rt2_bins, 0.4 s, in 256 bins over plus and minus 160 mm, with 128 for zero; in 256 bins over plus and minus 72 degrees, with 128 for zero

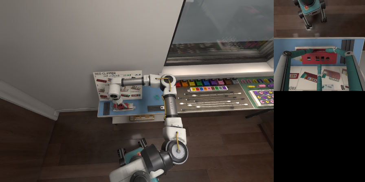R 504 -34 69, 2 -2 -100, 77 64 0, 59, tips 0 -35 199, 30 16 199, -34 20 200. Base. Head -22 60. Camera 103 -31 1009, 46 -19 -87, -38 -92 0

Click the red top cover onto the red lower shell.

0 128 128 118 128 128 128 190 128 128 128 128 128 128 127 127 129 128 128 128 128 128
